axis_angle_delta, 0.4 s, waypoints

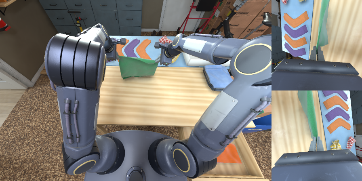R 585 -122 1047, 43 33 -84, 90 -8 43, 3. L 580 133 1072, 43 -20 -88, -90 -4 -43, 3. Base. Camera 43 2 1528, 54 2 -84, 3 -100 0

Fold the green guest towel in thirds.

right position: -3.8 -0.1 -2.6; rotation: -0.75 0.50 0.44 0.1; gripper: 0.0
left position: -4.0 0.1 -2.7; rotation: 0.19 0.83 0.53 0.1; gripper: 0.4
base: 0.0 0.0 0.0
